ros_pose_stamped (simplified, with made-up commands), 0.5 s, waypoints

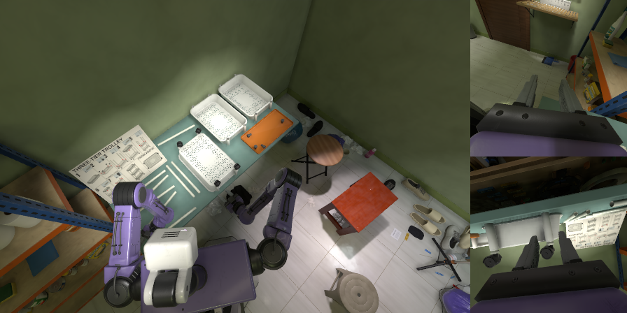R 423 -112 68, 77 50 -39, -54 84 0, 40. L 203 328 132, -63 67 -39, 73 69 1, 44. Base. Camera 75 -141 1259, 43 -6 -90, -19 -98 -2
right_pose: {position: {x: 0.4230, y: -0.1119, z: 0.0676}, orientation: {x: -0.236, y: 0.799, z: 0.156, w: 0.531}}
right_gripper: {position: 0.0403}
left_pose: {position: {x: 0.2026, y: 0.3277, z: 0.1318}, orientation: {x: -0.329, y: -0.766, z: -0.221, w: 0.507}}
left_gripper: {position: 0.0441}
base: {forward: 0.0000, left: 0.0000, turn_left: 0.000}

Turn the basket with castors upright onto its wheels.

right_pose: {position: {x: 0.4662, y: -0.0856, z: 0.0453}, orientation: {x: -0.237, y: 0.798, z: 0.157, w: 0.532}}
left_pose: {position: {x: 0.2028, y: 0.3279, z: 0.1317}, orientation: {x: -0.329, y: -0.766, z: -0.221, w: 0.507}}
base: {forward: -0.0002, left: 0.0000, turn_left: -0.001}
